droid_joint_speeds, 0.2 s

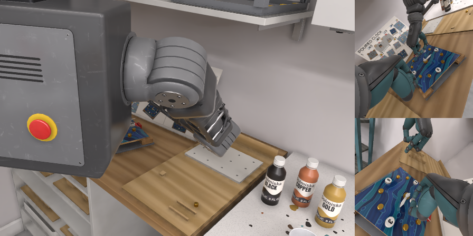R joints 40 22 -56 98 39 -66 10, 526 14 983, 0 -1 -100, 69 73 -1, 3, tips 17 31 107, 19 55 109, 6 45 63, -10 43 56. L joints 115 43 -143 99 -36 24 123, 539 186 1035, 1 0 -100, -39 92 0, 0, tips 21 -44 80, 18 -48 125, 7 -44 74, -10 -40 66. Torso joints 558. Base. Camera -474 -300 1522, 89 8 -45, 12 -99 6

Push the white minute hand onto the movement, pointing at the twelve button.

[0.18, -0.25, -0.09, -0.44, 0.28, 0.14, -0.49, 1.00, 0.000, 0.000, 0.000, 0.000, 0.000, 0.000, 0.000, 0.000, 0.000, 0.000, 0.000, 0.000, 0.00, 0.00, 0.00, -0.01, 0.00, 0.00, 0.00, 1.00, 0.000, 0.000, 0.000, 0.000, 0.000, 0.000, 0.000, 0.000, 0.000, 0.000, 0.000, 0.000, 0.000, 0.000, 0.000, 0.00]
